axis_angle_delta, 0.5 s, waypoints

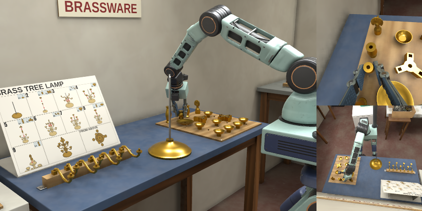R 671 -232 33, 19 -49 -85, -93 -36 -1, 28. Base. Camera -272 1116 460, 61 -76 -23, -78 -63 -1

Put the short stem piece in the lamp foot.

position: -7.6 11.4 14.3; rotation: 0.05 0.00 -1.00 6.4; gripper: 1.6
